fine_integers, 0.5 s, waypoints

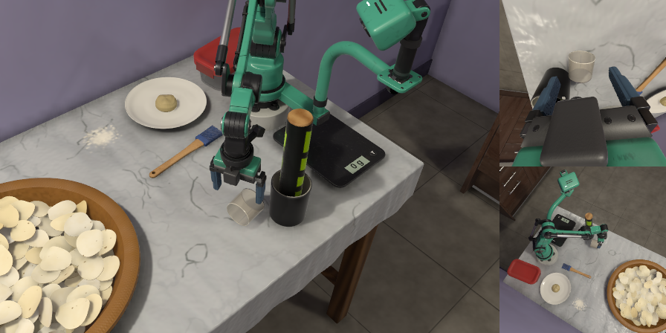R 274 228 105, -10 -4 -99, 44 -90 0, 76. Camera 714 710 850, -48 -50 -72, -74 67 4
27355,22794,10535,30361,7018,-1604,7599

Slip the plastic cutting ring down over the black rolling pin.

26168,22634,8056,30505,3143,-5024,7599
